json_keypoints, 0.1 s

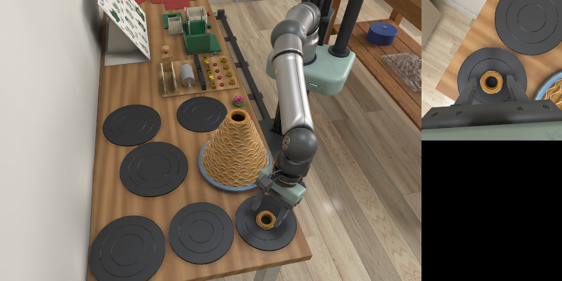R 800 179 863, 34 -9 -93, -25 -97 0, 59. Camera 1236 255 1621, -58 -33 -75, -49 87 0
{"arm": {"points": [758.9, 189.5, 975.4, 810.3, 217.2, 863.2, 790.2, 140.4, 863.2]}}

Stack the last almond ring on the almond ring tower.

{"arm": {"points": [759.9, 189.6, 967.0, 809.6, 218.1, 854.3, 790.2, 141.1, 854.2]}}
